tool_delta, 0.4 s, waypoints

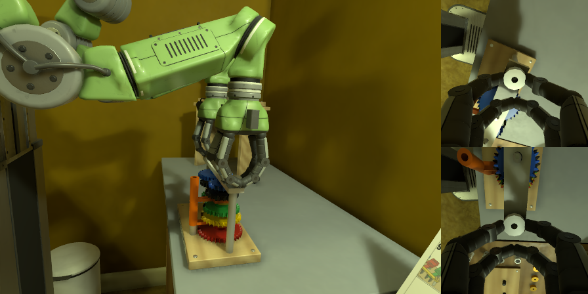R 41 153 460, 0 100 0, 95 0 31, 21, tips 18 -18 145, 18 18 146, -18 4 141, -18 -5 141. L -10 154 688, 0 100 0, 82 0 58, 21, tips 18 18 145, 18 -19 145, -18 -4 141, -18 5 140. Base. Camera 335, 1 20 98, 100 -5 0

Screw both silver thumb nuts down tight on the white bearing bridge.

R509486499500501605486t500538477i500449462m500464471r500537471 L508485499500500606486t500462476i500553459m500536470r500463469 B500500500
